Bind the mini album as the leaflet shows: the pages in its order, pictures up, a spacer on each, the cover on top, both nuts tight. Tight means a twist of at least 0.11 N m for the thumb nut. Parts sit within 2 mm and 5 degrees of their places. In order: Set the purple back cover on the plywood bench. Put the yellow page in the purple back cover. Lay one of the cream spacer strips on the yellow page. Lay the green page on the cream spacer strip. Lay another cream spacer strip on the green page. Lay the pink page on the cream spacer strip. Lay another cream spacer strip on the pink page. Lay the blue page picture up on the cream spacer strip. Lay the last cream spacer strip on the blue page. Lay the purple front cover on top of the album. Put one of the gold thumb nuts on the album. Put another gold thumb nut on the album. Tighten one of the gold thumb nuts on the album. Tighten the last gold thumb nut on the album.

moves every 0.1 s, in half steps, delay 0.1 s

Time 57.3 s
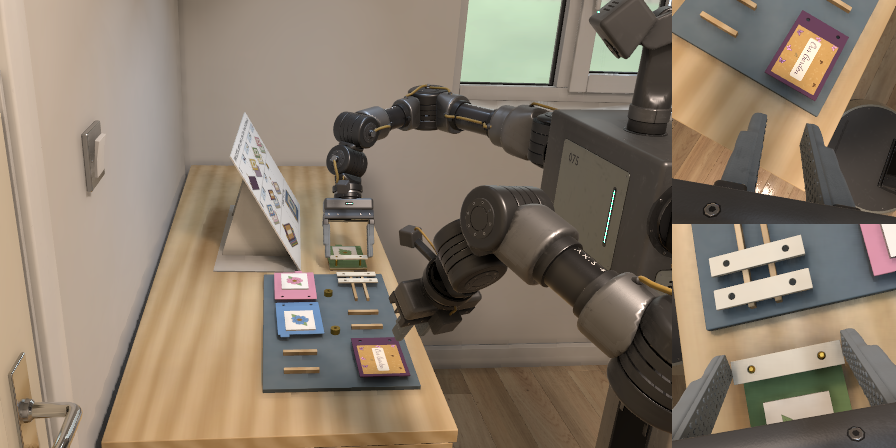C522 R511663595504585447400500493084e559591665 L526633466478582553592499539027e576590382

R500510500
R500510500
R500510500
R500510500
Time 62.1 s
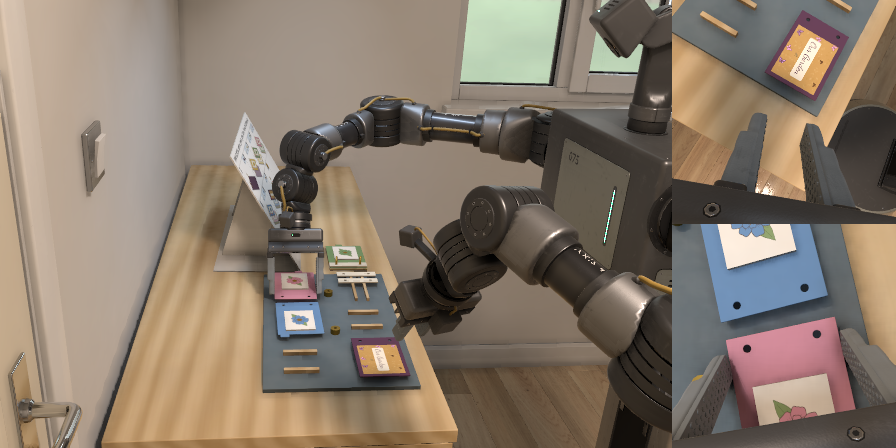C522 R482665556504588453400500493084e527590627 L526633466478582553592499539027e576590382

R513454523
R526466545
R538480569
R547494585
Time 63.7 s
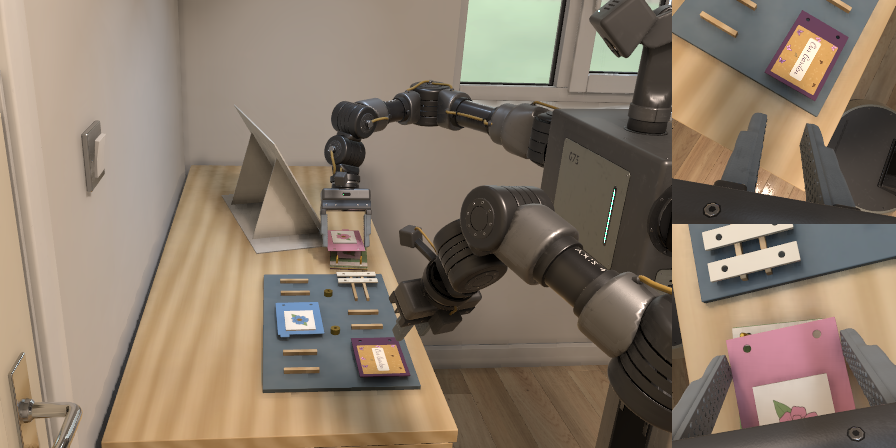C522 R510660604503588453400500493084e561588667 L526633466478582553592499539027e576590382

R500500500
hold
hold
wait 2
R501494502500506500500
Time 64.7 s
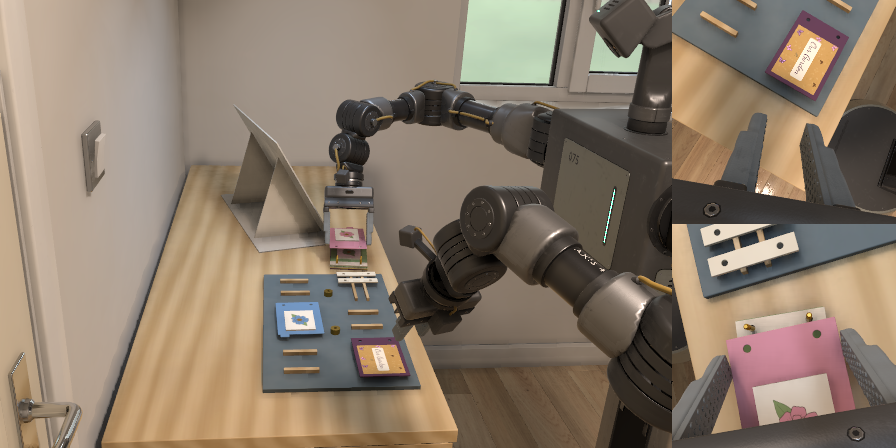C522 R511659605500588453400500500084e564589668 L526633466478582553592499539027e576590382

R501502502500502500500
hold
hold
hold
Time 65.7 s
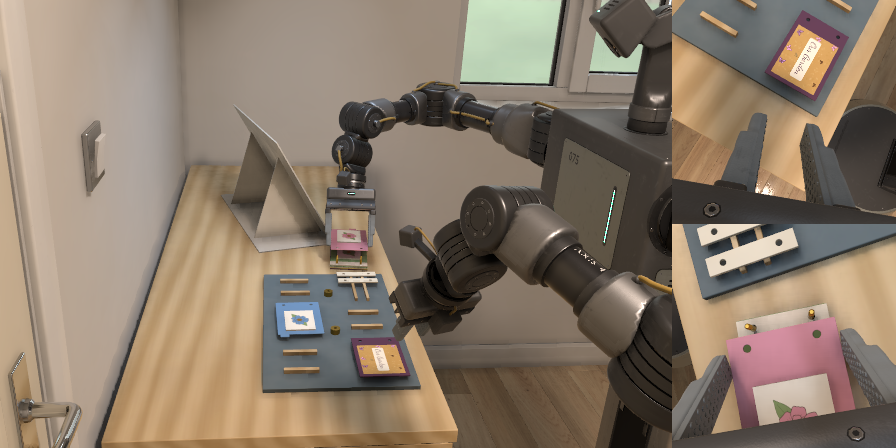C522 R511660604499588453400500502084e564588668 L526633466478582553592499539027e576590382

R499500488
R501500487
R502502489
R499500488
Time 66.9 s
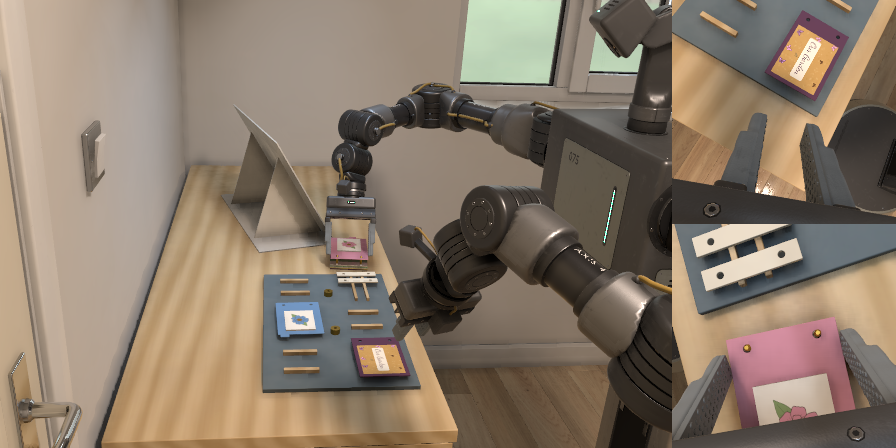C522 R511663600499588453400500502084e562590667 L526633466478582553592499539027e576590382

R500512500
R500512500
R500508500499500503510
R500504500499500503508
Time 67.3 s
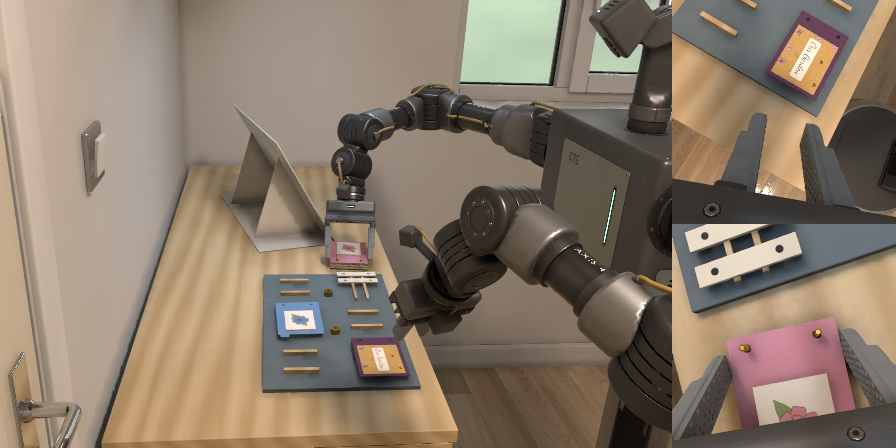C522 R511666600499588453400500502084e562591667 L526633466478582553592499539027e576590382

R500500500500500500500
hold
hold
hold
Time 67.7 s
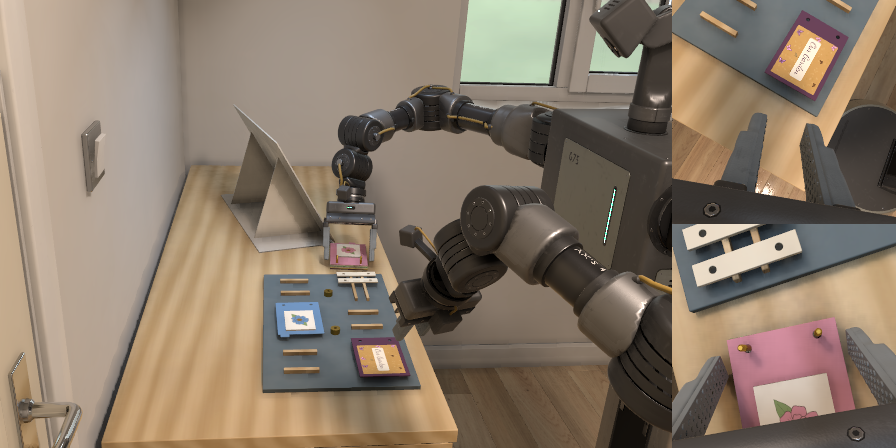C522 R511666600499588453400500502092e561591667 L526633466478582553592499539027e576590382

hold
hold
R502476499
R501454497
R503444486
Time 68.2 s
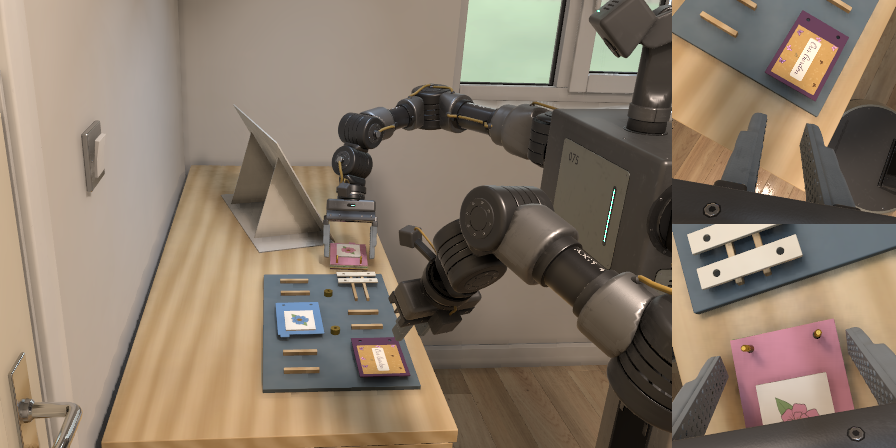C522 R511662600499588453400500502092e562589667 L526633466478582553592499539027e576590382

R507450471497498499500
R509468440494492499500
R512488412492490498500e461496476
R515504399492490498500e456500465
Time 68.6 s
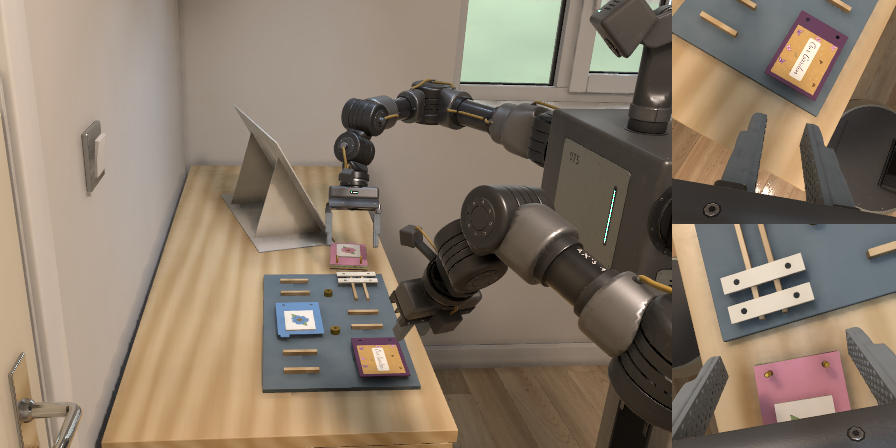C522 R513655588501586450400500498092e558587664 L526633466478582553592499539027e576589382

R514510405493492500500
R512512426
R510512447
R505508475
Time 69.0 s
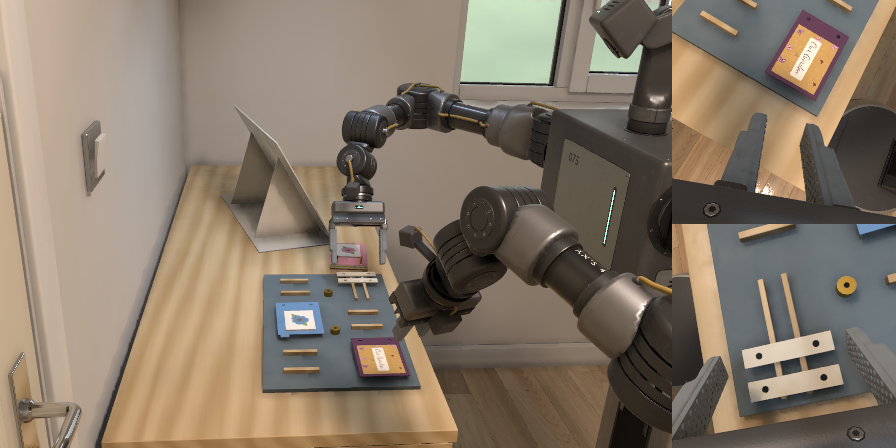C522 R515657572503585447400500494092e550589658 L526633466478582553592499539027e576590382

R502502492
hold
hold
R498516501500498500500
R498532501
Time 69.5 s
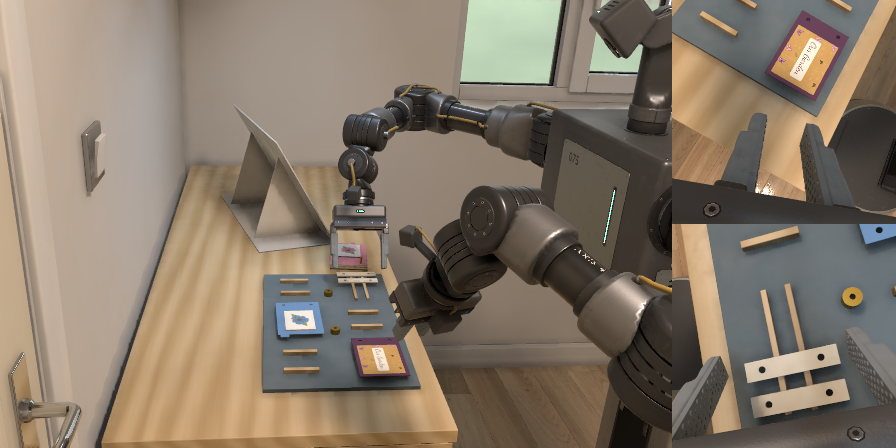C522 R515658571503585447400500494092e549590657 L526633466478582553592499539027e576590382

R498536501500498500500
R498530501
R500518500
hold
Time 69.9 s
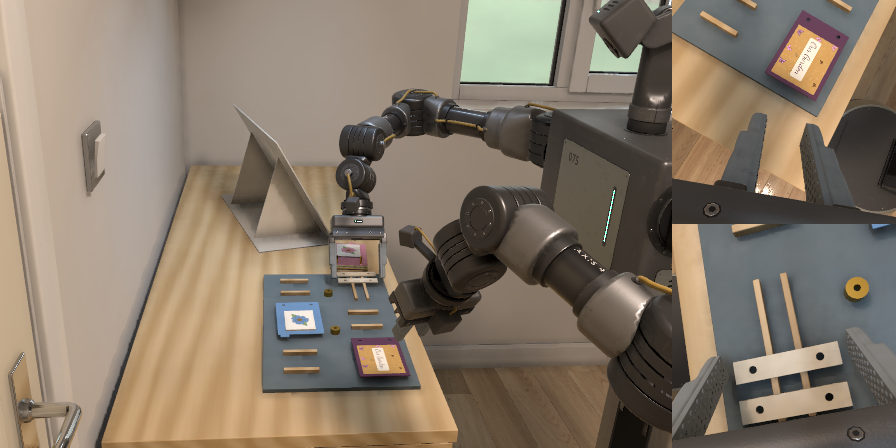C522 R515664571504585447400500493092e548593656 L526633466478582553592499539027e576590382

hold
R500498500500500500487
hold
hold
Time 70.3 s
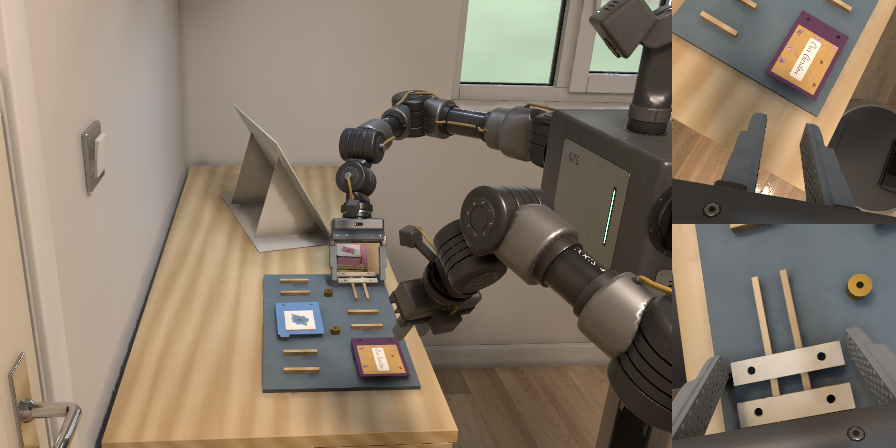C522 R515665571504585447400500493084e548593656 L526633466478582553592499539027e576590382

hold
hold
R500500500500500500494
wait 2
R501476502
R500454507
R497454531500504500500
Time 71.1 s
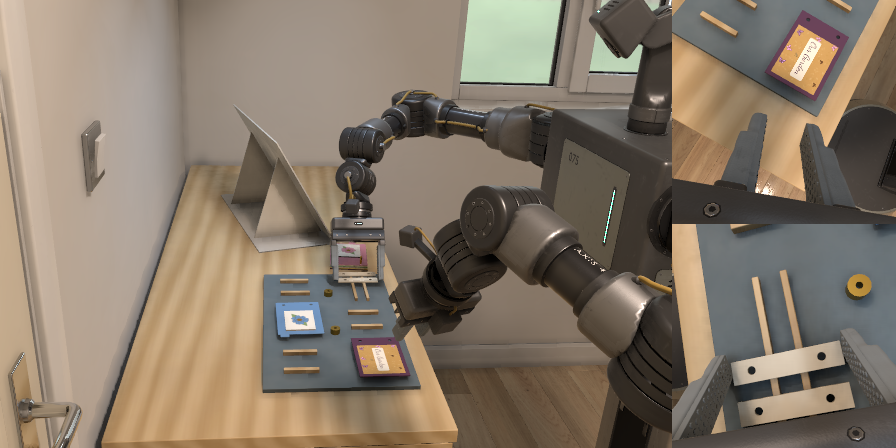C522 R514660572503585447400500493084e549591657 L526633466478582553592499539027e576590382

R492472559500508500500
R488486584500510500500
R486498592500510500500
R488504584500508500500
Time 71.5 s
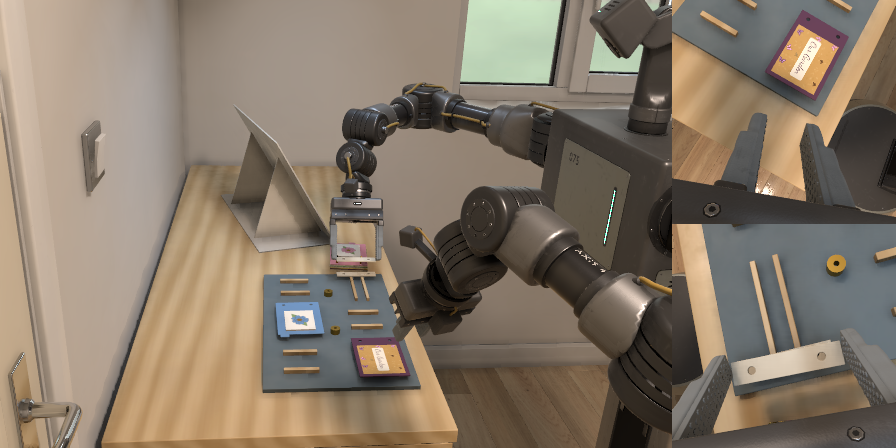C522 R513656585500585447400500499084e559589665 L526633466478582553592499539027e576590382

R490510570502506499500
R492512555
R495514542
R498510526500500500500
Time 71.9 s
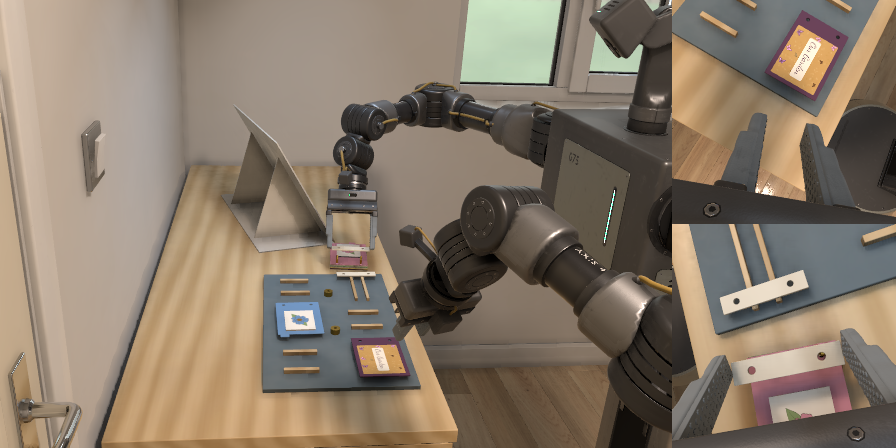C522 R511658599499585447400500502084e564590669 L526633466478582553592499539027e576590382

hold
hold
hold
hold
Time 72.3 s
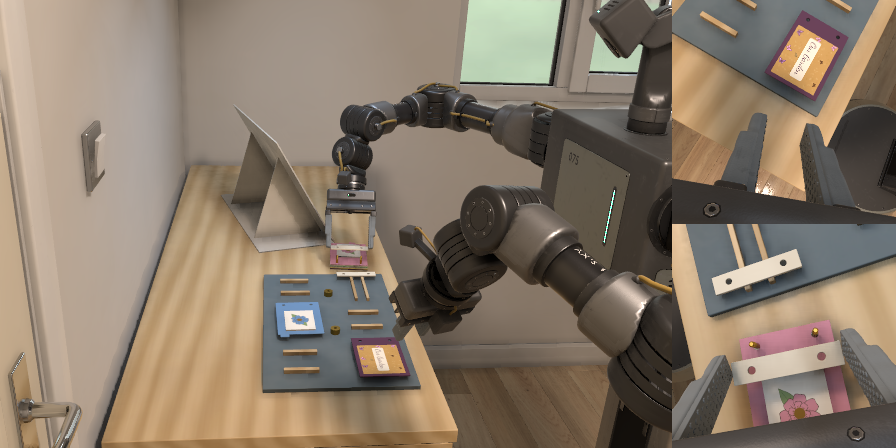C522 R511659601499585447400500502084e565590669 L526633466478582553592499539027e576590382

hold
R500500500
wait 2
R501500497
R501500494
R499500491
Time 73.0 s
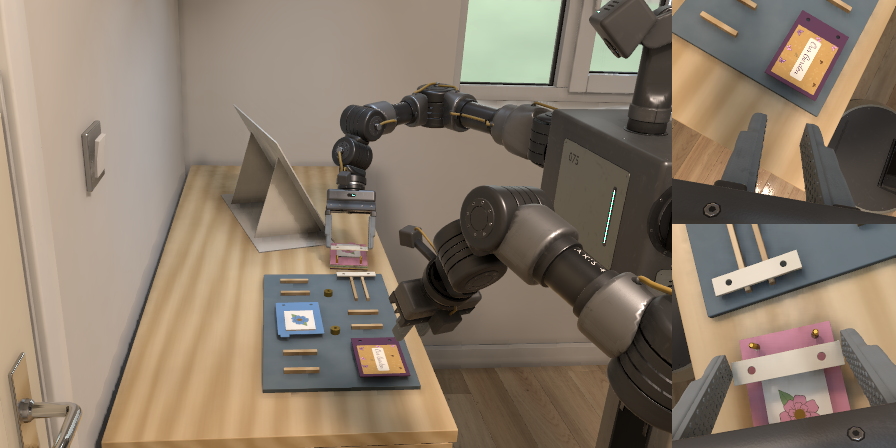C522 R511659601499585447400500502084e564590669 L526633466478582553592499539027e576590382

R500500490
R500500490
R500500490e494492499
R500500490
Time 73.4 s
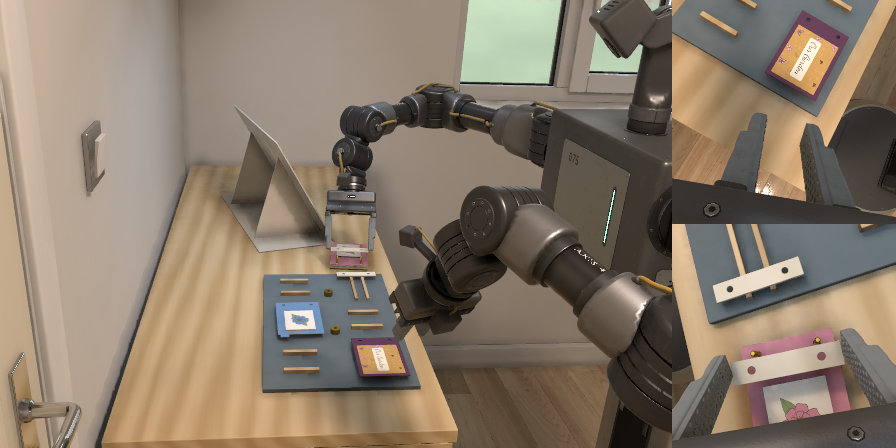C522 R511659599499585447400500502084e563589668 L526633466478582553592499539027e576590382

R500500490
R500500490
R499500491
R500502493
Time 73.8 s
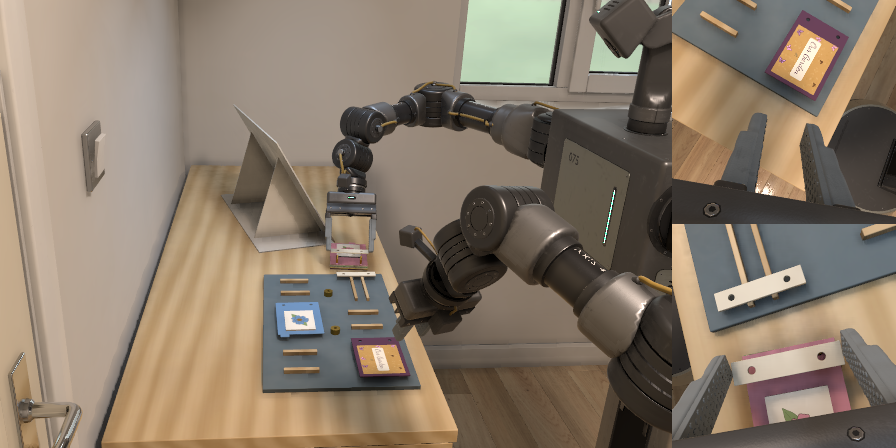C522 R511659596499585447400500502084e562589667 L526633466478582553592499539027e576590382

R499506496
R499510498
R500512500
R501510502
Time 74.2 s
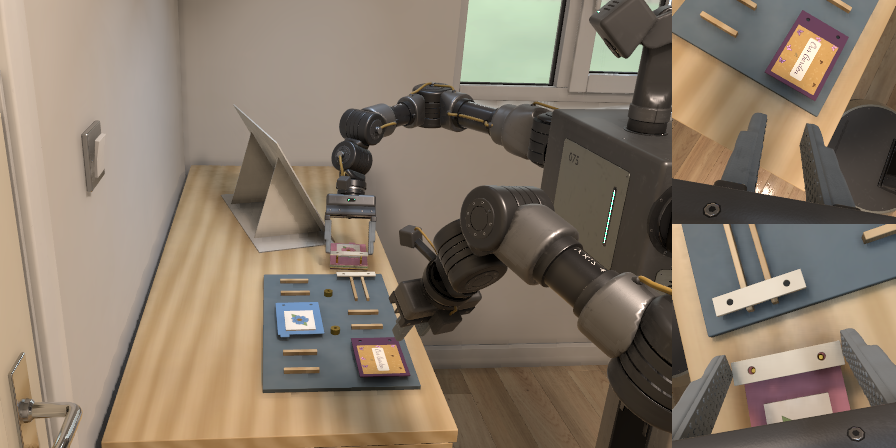C522 R511661596499585447400500502084e562590667 L526633466478582553592499539027e576590382

R501510502
R500510500
R500512500
R500512500
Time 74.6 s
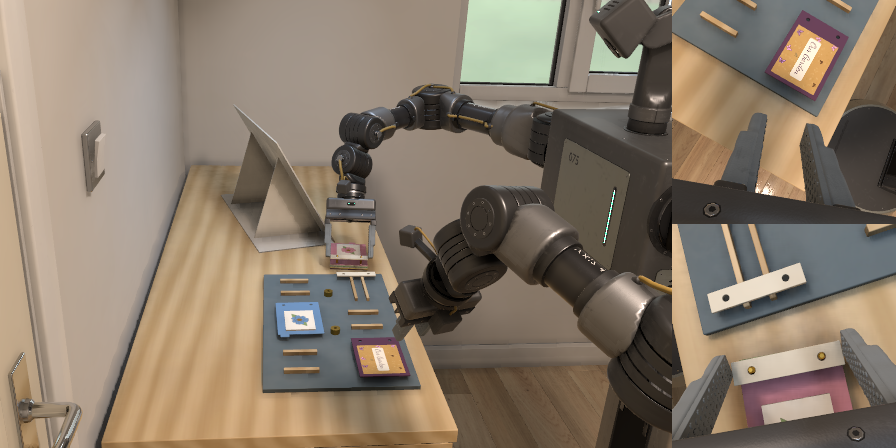C522 R511663596499585447400500502084e562591667 L526633466478582553592499539027e576590382

R500510500
R500506500500500500510
R500504500500500500508
hold
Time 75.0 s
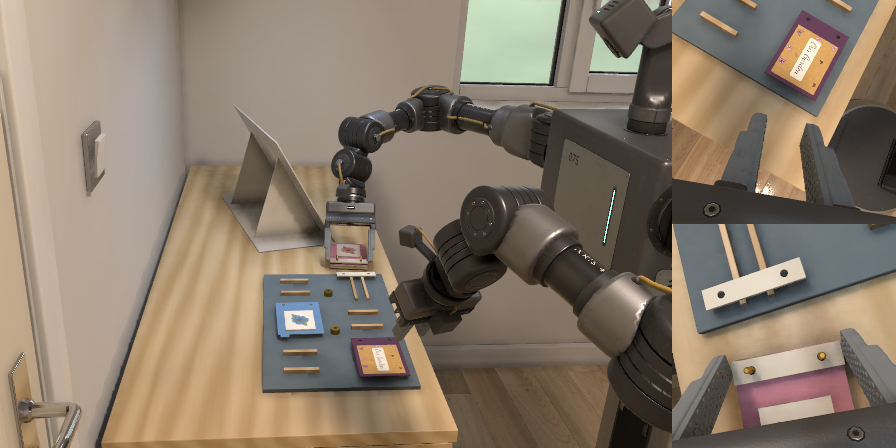C522 R511665596499585447400500502090e561591667 L526633466478582553592499539027e576590382

hold
hold
hold
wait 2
R500476500
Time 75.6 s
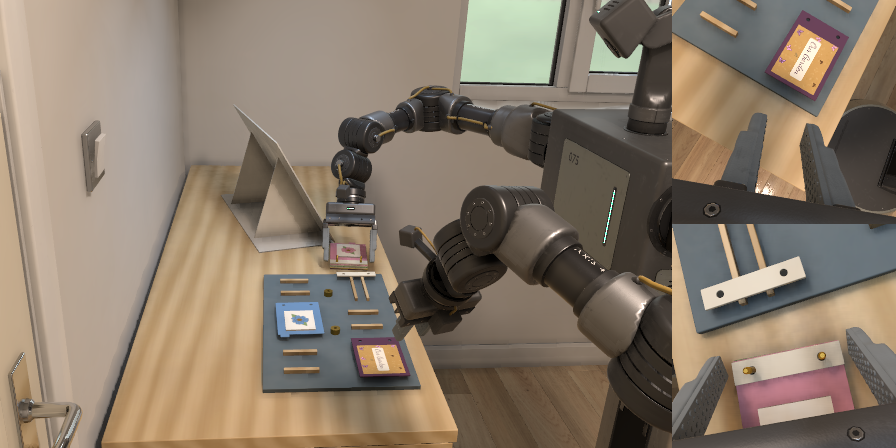C522 R511665596499585447400500502092e561591667 L526633466478582553592499539027e576590382

R499454498503502501500
R494448487510510500500
R488460476519522499500
R477478463524542496500
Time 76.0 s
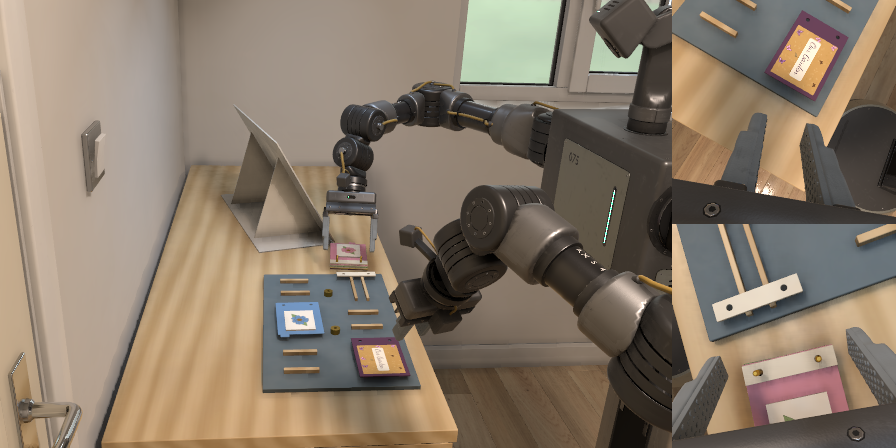C522 R509656594495588453401500510092e559587665 L526633466478582553592499539027e576590382

R471494454524558493500
R471502452525574490500
R473502451524586488500e421468421
R475502449521592485500e417442397
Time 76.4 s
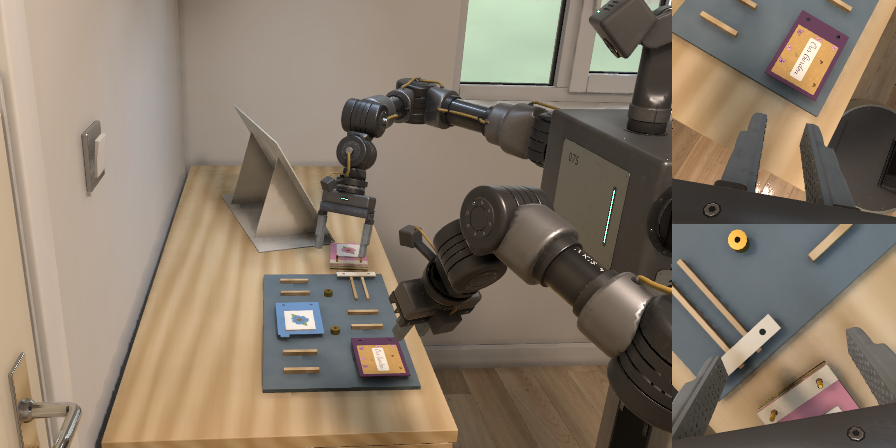C522 R503656584484595475418501557092e545583653 L526633466478582553592499539027e576590382

R477500450519592482500e422426384
R479500452515594480500e434420377
R480500450511594478500e448428376
R480500450507594475500e457458386
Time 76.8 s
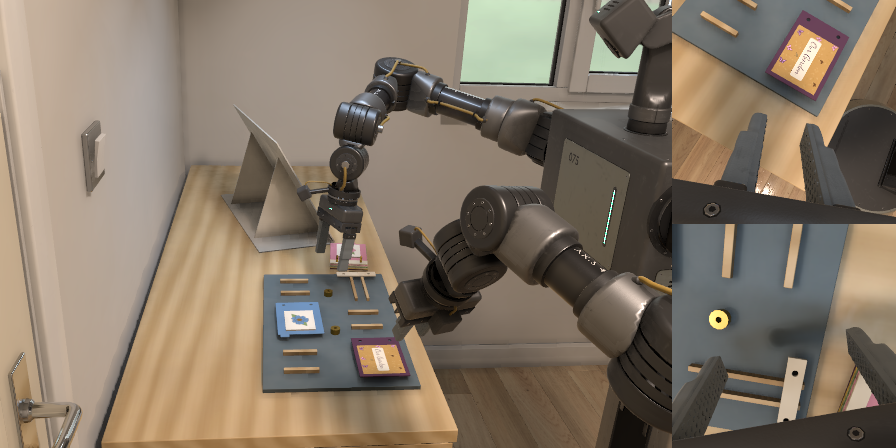C522 R499656574489599496472501596092e531568628 L526633466478582553592499539027e576590382

R481498448503592476500e467484404
R481500445499592484500e476492419
R478502444500592493500e480500433
R477502443500594500500e482510439
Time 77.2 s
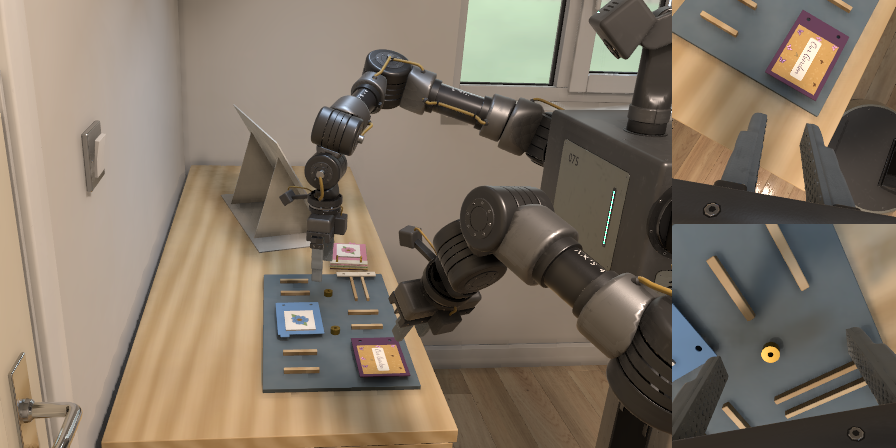C522 R494656562500600500538500593092e525565611 L526633466478582553592499539027e576590382

R477504443501594502500e487504439
R476504444500594500500e489504439
R476504444500590500500
R476508444500582500500e491518441
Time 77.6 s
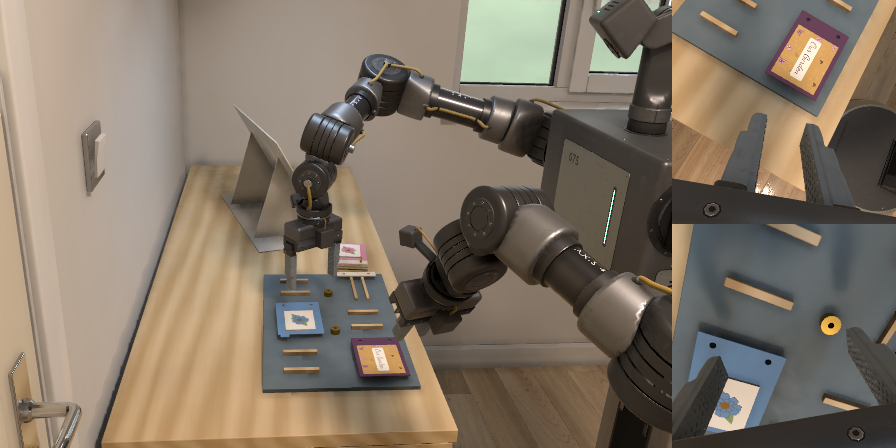C522 R489657550500600500588500548092e522568598 L526633466478582553592499539027e576590382

R478510447500568500500e495508440
R479510452499550503500
R484508460501532502500
R490504475500518500500
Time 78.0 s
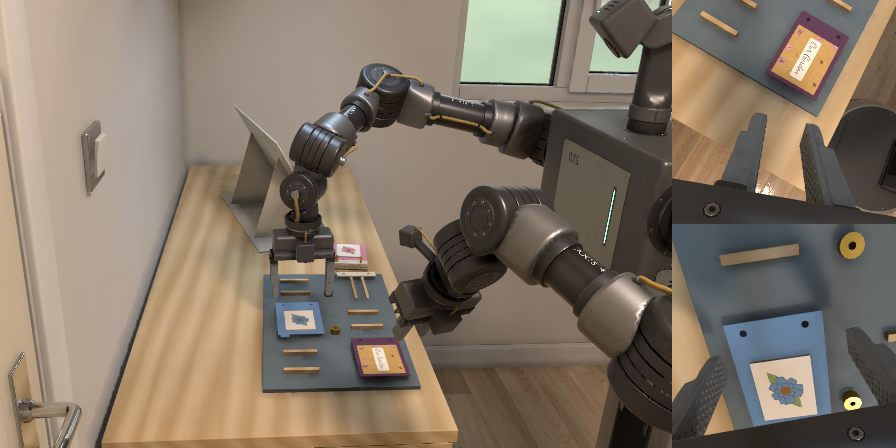C522 R484659540500600500599500512092e521570586 L526633466478582553592499539027e576590382

hold
hold
hold
hold
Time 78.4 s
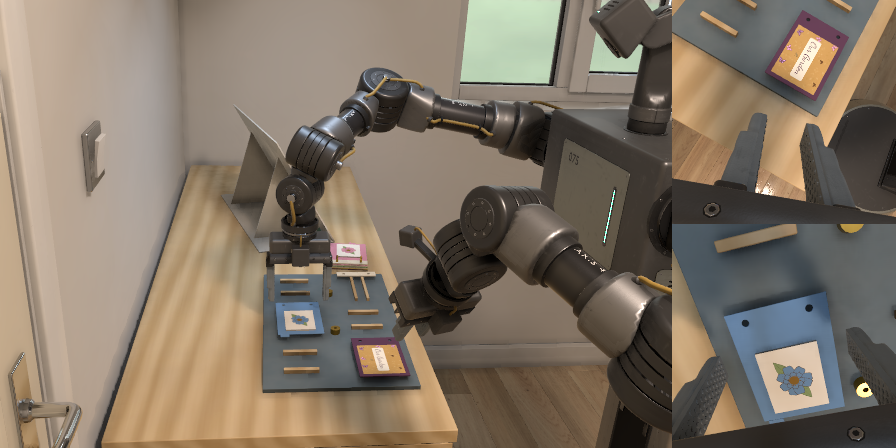C522 R484659539500600500600500509092e521571584 L526633466478582553592499539027e576590382

hold
R500516500500498500500
R498532501
R500536500500498500500
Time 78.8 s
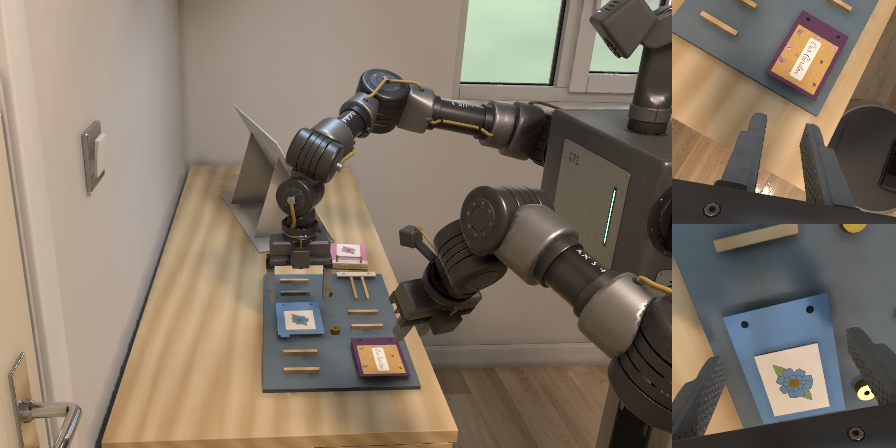C522 R484662539500600500600500509092e520573584 L526633466478582553592499539027e576590382

R500530500
R500518500
hold
hold
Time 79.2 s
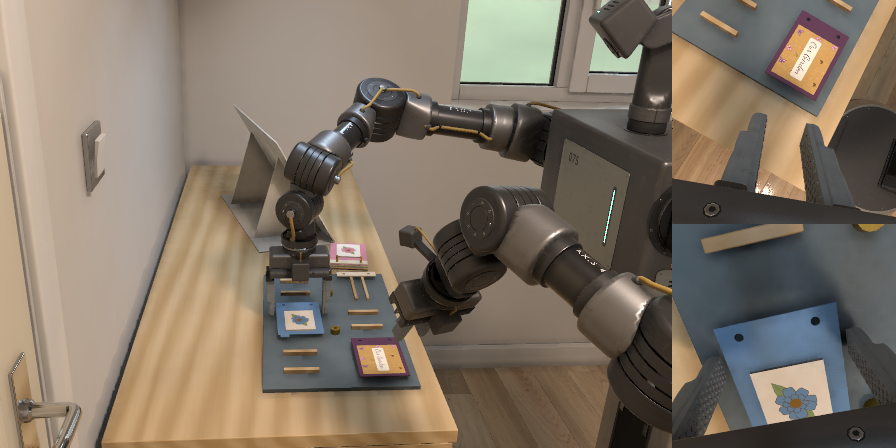C522 R484667539500600500599500510092e520576584 L526633466478582553592499539027e576590382

R500498500500500500487
hold
R500500500
hold
hold
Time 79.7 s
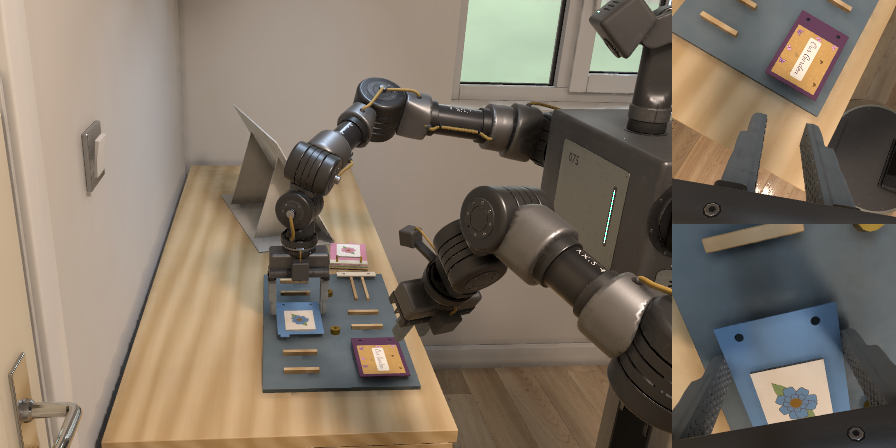C522 R484666539500600500599500510084e520576584 L526633466478582553592499539027e576590382

hold
R501476502500500500495
R503456505500498500500
R509454523500488500500
R518468543500476500500
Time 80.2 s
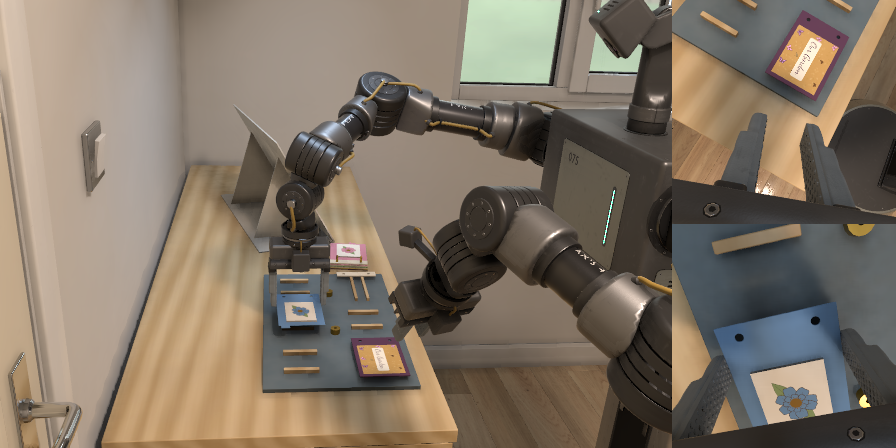C522 R484660541500600500599500514084e521571587 L526633466478582553592499539027e576590382

R523484557500458500500
R523494562500442500500e511470561
R523500562500426500500
R523498562500414500500
